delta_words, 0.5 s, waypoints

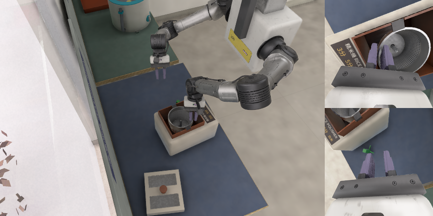R -27 950 873, 5 81 -58, -100 1 -7, 24. L 128 1021 669, -3 93 -37, -100 -1 5, 13. Base. Camera 1206, -2 82 58, 100 2 0

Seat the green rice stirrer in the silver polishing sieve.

R right 65 down 36 near 29 cw 15 open 24 L right 10 up 49 near 22 cw 8 B500500500
